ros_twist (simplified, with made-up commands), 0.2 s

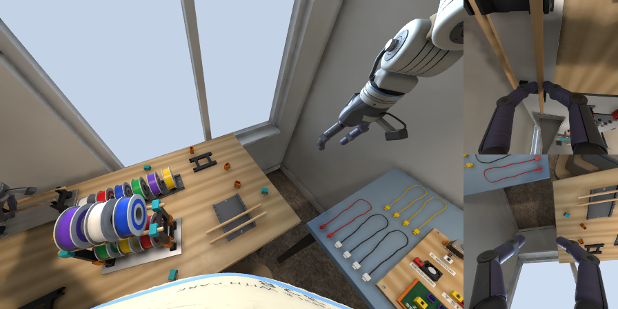R 417 -270 1106, 17 0 -99, -28 96 -5, 52, tips 0 -34 146, 0 34 147. L 284 769 876, -7 43 -90, -89 -44 -14, 5, tips 0 11 146, 0 -11 147. Base. Camera 98 5 1404, 67 2 -74, 3 -100 0

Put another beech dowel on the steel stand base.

right_twist: {linear: {x: 0.000, y: 0.000, z: 0.000}, angular: {x: 0.00, y: 0.00, z: 0.00}}
right_gripper: {position: 0.052}
right_thumb: {thumb_x: 0.000, thumb_y: 0.000, thumb_z: 0.000}
right_index: {index_x: 0.000, index_y: 0.000, index_z: 0.000}
left_twist: {linear: {x: 0.001, y: 0.004, z: -0.008}, angular: {x: 0.00, y: 0.00, z: 0.00}}
left_gripper: {position: 0.000}
left_thumb: {thumb_x: 0.000, thumb_y: 0.000, thumb_z: 0.000}
left_index: {index_x: 0.000, index_y: 0.000, index_z: 0.000}
cmd_vel: {linear: {x: 0.000, y: 0.000}, angular: {z: 0.00}}
